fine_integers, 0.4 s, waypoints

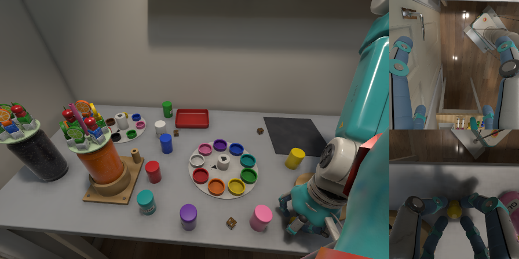R 102 -339 24, 1 -1 -100, 100 -1 1, 29, tips 0 -21 123, 21 0 123, 0 21 123, -21 0 123. L 389 266 595, 0 0 -100, 0 -100 0, 126, tips 0 73 123, 73 0 123, 0 -73 123, -73 0 123. Base. Head -42 42. Camera 138 -56 452, 55 -50 -67, -67 -74 0
10211,-33877,2424,22185,22036,90,2906,0,-2120,12339,2094,0,12323,0,2126,12344,-2119,0,12335,38861,26634,59516,31412,4,-33,12610,0,7273,12311,7280,0,12308,0,-7278,12309,-7280,0,12308,0,0,0,-7318,7329

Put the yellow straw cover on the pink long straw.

10211,-33877,2224,22255,21942,69,1635,0,-1396,12343,1411,0,12331,0,1436,12354,-1358,0,12345,38905,26629,59508,31412,2,-43,12610,0,7273,12312,7280,0,12308,0,-7278,12309,-7280,0,12308,14,-4,-5,-7318,7310
